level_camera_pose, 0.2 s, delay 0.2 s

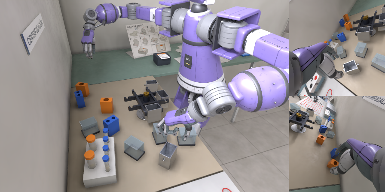R -317 406 1044, 0 100 0, -10 0 -99, 51, tips 15 14 124, 24 80 125, 7 80 126, -10 40 66. L 106 473 448, 1 100 0, 93 0 -37, 53, tips 15 -14 124, 23 -81 125, 6 -83 125, -10 -40 65. Base. Camera 657, 0 56 83, 100 0 0
R421601511500600500490500401051t500500500i500500500m500500500r500500500 L527618362501600500593500463053t500500500i500500500m500500500r500500500 B500500500

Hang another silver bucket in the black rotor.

R421602511500600500490500401051t500499499 L524637368500600500586500448059t500505500i500498500m500499500r500500501
